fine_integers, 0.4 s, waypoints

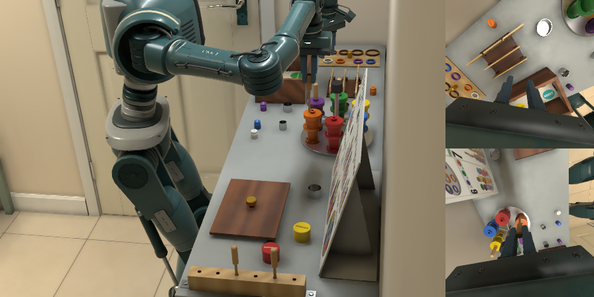R 436 -135 224, -1 0 -100, -97 23 1, 12. L 521 206 142, 0 0 -100, -83 -55 0, 29. Base. Camera 284 -1763 1009, -5 86 -52, 100 1 -8
43594,-13479,22417,19446,-24586,-59,1167,52066,20617,14176,-27685,14836,73,2858,0,0,0

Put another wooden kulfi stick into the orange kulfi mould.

44221,-10572,22218,19457,-24607,-29,0,52024,20602,14106,-27689,14836,75,2858,-9,-22,-5
